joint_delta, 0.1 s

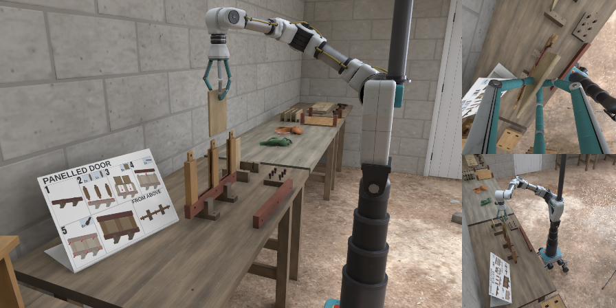R joints 123 11 -99 73 121 -97 -120, 604 19 1269, 0 0 -100, -100 -3 0, 8, tips 0 -18 200, 5 5 197, -5 5 198. Torso joints 411. Base. Camera -28 1254 1439, 41 -87 -28, -91 -42 0

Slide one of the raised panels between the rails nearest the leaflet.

R492410510422503500516510t500531487i491479493m508478493 B500500500
